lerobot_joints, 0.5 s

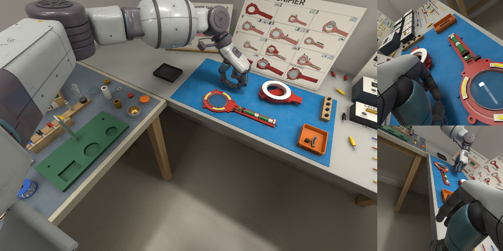R joints 60 91 -43 116 128 -50 -60, 541 -378 68, 1 19 -98, 39 90 18, 38, tips 21 29 153, 30 87 155, 6 87 154. L joints 110 41 -92 80 117 -61 -62, 796 136 13, 0 0 -100, 0 100 0, 0, tips 24 -43 133, 27 -70 135, 9 -56 79. Torso joints 420. Base. Camera 207 34 501, 53 27 -80, 46 -89 0
{"right_j1.pos": 59.7, "right_j2.pos": 90.5, "right_j3.pos": -43.5, "right_j4.pos": 115.7, "right_j5.pos": 128.1, "right_j6.pos": -49.8, "right_j7.pos": -59.7, "right_grip.pos": 32, "right_thumb_x.pos": 21.3, "right_thumb_y.pos": 28.8, "right_thumb_z.pos": 153.3, "right_index_x.pos": 29.6, "right_index_y.pos": 87.1, "right_index_z.pos": 154.8, "right_middle_x.pos": 5.7, "right_middle_y.pos": 87.1, "right_middle_z.pos": 154.5, "left_j1.pos": 110.1, "left_j2.pos": 41.2, "left_j3.pos": -91.5, "left_j4.pos": 79.9, "left_j5.pos": 117.2, "left_j6.pos": -60.6, "left_j7.pos": -61.8, "left_grip.pos": 0, "left_thumb_x.pos": 24.0, "left_thumb_y.pos": -43.2, "left_thumb_z.pos": 133.0, "left_index_x.pos": 27.4, "left_index_y.pos": -70.1, "left_index_z.pos": 135.3, "left_middle_x.pos": 8.8, "left_middle_y.pos": -56.1, "left_middle_z.pos": 78.7, "t1.pos": 420.3, "forward.pos": 0.0, "left.pos": 0.0, "turn_left.pos": 0.0}

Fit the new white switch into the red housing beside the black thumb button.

{"right_j1.pos": 59.7, "right_j2.pos": 90.5, "right_j3.pos": -43.5, "right_j4.pos": 115.7, "right_j5.pos": 128.1, "right_j6.pos": -49.8, "right_j7.pos": -59.7, "right_grip.pos": 32, "right_thumb_x.pos": 21.7, "right_thumb_y.pos": 29.4, "right_thumb_z.pos": 153.6, "right_index_x.pos": 29.6, "right_index_y.pos": 87.6, "right_index_z.pos": 154.8, "right_middle_x.pos": 5.7, "right_middle_y.pos": 87.3, "right_middle_z.pos": 154.5, "left_j1.pos": 108.9, "left_j2.pos": 42.0, "left_j3.pos": -89.3, "left_j4.pos": 82.8, "left_j5.pos": 122.2, "left_j6.pos": -64.2, "left_j7.pos": -60.3, "left_grip.pos": 0, "left_thumb_x.pos": 24.8, "left_thumb_y.pos": -47.3, "left_thumb_z.pos": 130.9, "left_index_x.pos": 28.2, "left_index_y.pos": -65.3, "left_index_z.pos": 133.0, "left_middle_x.pos": 8.8, "left_middle_y.pos": -56.4, "left_middle_z.pos": 78.7, "t1.pos": 420.2, "forward.pos": 0.0, "left.pos": 0.0, "turn_left.pos": 0.0}
